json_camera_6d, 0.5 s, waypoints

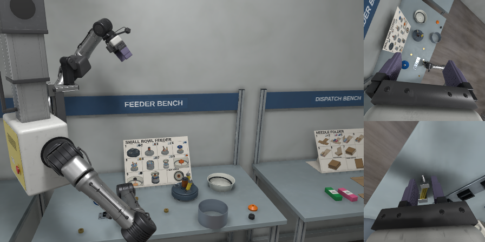R -271 497 1408, -2 96 29, -90 -14 40, 32. L -284 -325 1453, 58 75 32, 41 7 -91, 94. Base. Camera 922, 2 -96 -29
{"right": {"position": [-0.271, 0.497, 1.408], "rotation": [-0.427, 0.253, -0.868, -0.904, -0.139, 0.404], "gripper": 0.032}, "left": {"position": [-0.284, -0.325, 1.453], "rotation": [0.708, -0.654, 0.265, 0.409, 0.074, -0.910], "gripper": 0.094}, "base": [0.000, 0.000, 0.000]}

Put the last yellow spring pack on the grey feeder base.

{"right": {"position": [-0.271, 0.512, 1.412], "rotation": [-0.426, 0.255, -0.868, -0.904, -0.138, 0.404], "gripper": 0.000}, "left": {"position": [-0.284, -0.325, 1.453], "rotation": [0.708, -0.654, 0.265, 0.409, 0.074, -0.910], "gripper": 0.094}, "base": [0.000, 0.000, 0.000]}
